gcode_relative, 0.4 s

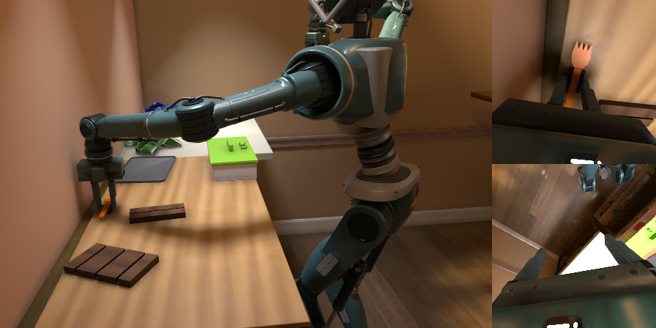R 296 -293 1160, 0 0 -100, 0 100 0, 110. L 503 543 874, 0 0 -100, -75 -66 0, 27. Base. Camera -413 1197 1332, 54 -78 -32, -82 -57 -2

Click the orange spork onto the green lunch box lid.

T2 G91 G1 X0.3 Y0.0 Z-0.3 A0.0 B0.0 C0.0 S2.0
